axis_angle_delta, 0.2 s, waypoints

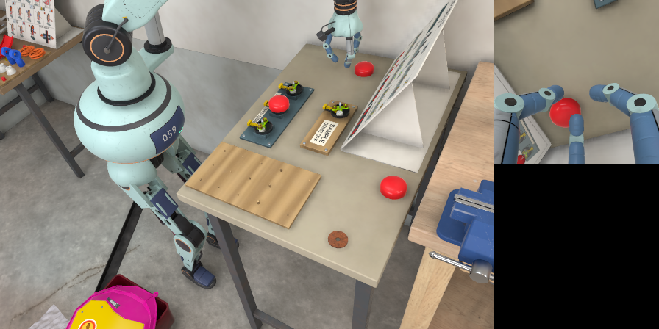R 466 383 64, 1 0 -100, -61 80 0, 35, tips 0 -25 147, 22 13 146, -23 13 147. Base. Camera 820 -603 744, -44 54 -72, 86 49 -16

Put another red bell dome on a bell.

position: 0.1 0.1 -0.1; rotation: -0.73 0.68 0.03 0.5; gripper: 2.7; thumb: 0.0 0.5 0.0; index: -0.4 -0.2 0.0; middle: 0.4 -0.2 0.1
